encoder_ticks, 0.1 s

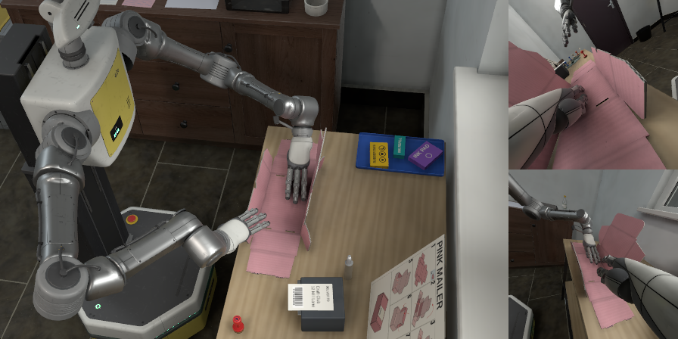R joints 50 85 -69 131 97 -30 1, 467 -231 852, -23 26 -94, 62 78 6, 39, tips 30 105 101, 29 155 104, 5 165 110, -19 156 105. L joints 31 32 -33 95 77 -71 -50, 596 117 709, 2 -13 -99, -5 99 -13, 37, tips 32 -110 92, 30 -157 102, 5 -170 105, -18 -158 103. Torso joints 666. Base. Camera 807 -1146 2259, -17 63 -76, 98 19 -6
2614,3010,1263,3542,3151,1705,2057,39,30,105,101,29,155,104,5,165,110,-19,156,105,2396,2415,1678,3130,2919,1245,1483,37,32,-110,92,30,-157,102,5,-170,105,-18,-158,103,666,0,0,2048

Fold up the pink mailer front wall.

2619,3006,1264,3537,3163,1694,2053,39,31,105,100,29,155,104,4,165,110,-19,156,106,2395,2439,1670,3123,2911,1228,1477,33,29,-101,105,31,-153,108,7,-150,125,-19,-154,108,665,0,0,2048
